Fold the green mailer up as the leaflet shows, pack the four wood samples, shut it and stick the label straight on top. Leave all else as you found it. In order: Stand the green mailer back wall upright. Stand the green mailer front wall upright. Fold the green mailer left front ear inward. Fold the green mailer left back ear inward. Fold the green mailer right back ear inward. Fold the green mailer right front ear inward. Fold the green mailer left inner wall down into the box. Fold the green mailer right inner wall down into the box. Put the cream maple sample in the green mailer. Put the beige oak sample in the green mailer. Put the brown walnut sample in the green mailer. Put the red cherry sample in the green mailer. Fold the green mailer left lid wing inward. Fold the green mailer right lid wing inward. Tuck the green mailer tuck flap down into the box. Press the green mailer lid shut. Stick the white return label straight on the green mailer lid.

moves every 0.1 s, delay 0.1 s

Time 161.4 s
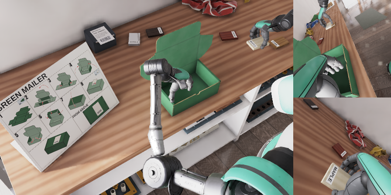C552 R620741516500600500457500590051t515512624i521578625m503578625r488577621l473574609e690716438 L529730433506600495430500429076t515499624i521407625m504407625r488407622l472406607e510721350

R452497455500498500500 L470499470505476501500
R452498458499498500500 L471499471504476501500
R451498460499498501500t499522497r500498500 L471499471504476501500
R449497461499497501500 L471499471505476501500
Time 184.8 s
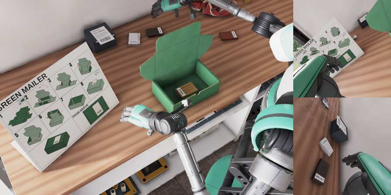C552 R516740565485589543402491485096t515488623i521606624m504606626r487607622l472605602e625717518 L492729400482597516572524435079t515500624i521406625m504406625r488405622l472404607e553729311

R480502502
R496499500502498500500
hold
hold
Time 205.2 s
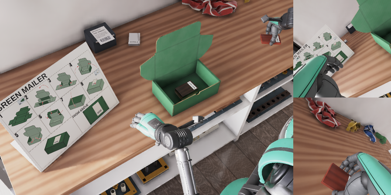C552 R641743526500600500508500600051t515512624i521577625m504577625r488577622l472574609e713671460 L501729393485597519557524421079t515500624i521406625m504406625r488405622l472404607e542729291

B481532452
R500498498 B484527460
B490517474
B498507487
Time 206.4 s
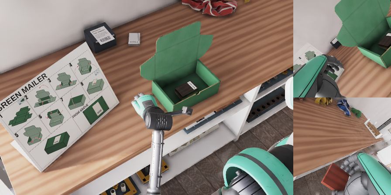C552 R675741492501600501540499592051t515512624i521577625m504577625r488577622l472574609e724671409 L499730412493597523528524407079t515500624i521406625m504406625r488405622l472404607e507729304

hold
hold
hold
hold
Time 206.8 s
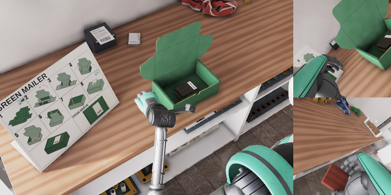C552 R678742493500600500540499592051t515512624i521577625m504577625r488577622l472574609e724671409 L502729413492597523528524407079t515500624i521406625m504406625r488405622l472404607e508729305

hold
hold
hold
hold
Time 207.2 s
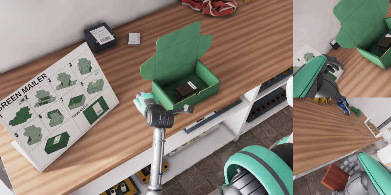C552 R677742493500600500540499592051t515512624i521577625m504577625r488577622l472574609e724671409 L501729413493597523528524407079t515500624i521406625m504406625r488405622l472404607e507729305

R473498494500495500500
R446498489500489500500
R434498487500487500500
R435498488500487500500
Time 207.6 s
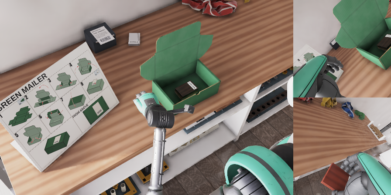C552 R666741491500600501533499594051t515512624i521577625m504577625r488577622l472574609e723674413 L501729413493597523528524407079t515500624i521406625m504406625r488405622l472404607e507729305

R436498487500487500500
R436498487500487500500
R435497487500487500500
R435497487500487501500
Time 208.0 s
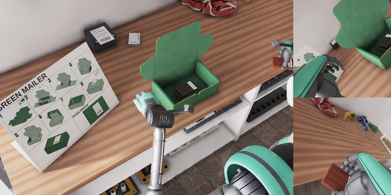C552 R639740485501600501514499599051t515512624i521577625m504577625r488577622l472574609e715689427 L501729413493597523528524407079t515500624i521406625m504406625r488405622l472404607e507729305

R436498487500487501500e457533530
R436498487500487500500e452527528
R435498487500487500500e449523525
R435498487500487500500
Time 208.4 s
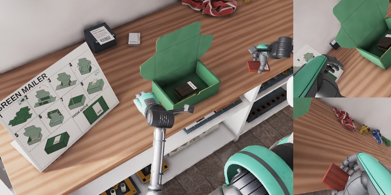C552 R611739479501600501495499600051t515512624i521577625m504577625r488577622l472574609e696704440 L501729413493597523528524407079t515500624i521406625m504406625r488405622l472404607e507729305

R436498487500487501500
R436497487500487501500
R436498487500487501500
R436498486500487501500e447501506
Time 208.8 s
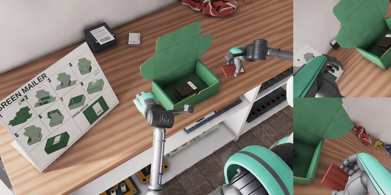C552 R583739474501600500476500597051t515512624i521577625m504577625r488577622l472574609e673712448 L501729413493597523528524407079t515500624i521406625m504406625r488405622l472404607e507729305

R436498487500487501500
R436497487500487501500
R436498487500487501500
R440498488500488501500
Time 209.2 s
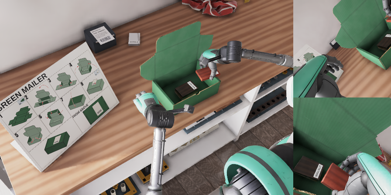C552 R556738468501600500458500591051t515512624i521577625m504577625r488577622l472574609e649711449 L501729413493597523528524407079t515500624i521406625m504406625r488405622l472404607e507730305

R463499492500492501500
R487499498
hold
hold
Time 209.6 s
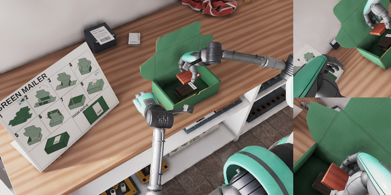C552 R539737464501600500447500585051t515512624i521577625m504577625r488577622l472574609e635710446 L501729413493597523528524407079t515500624i521406625m504406625r488405622l472404607e507730305

hold
hold
R500515501e503503499
R501531502e505509498
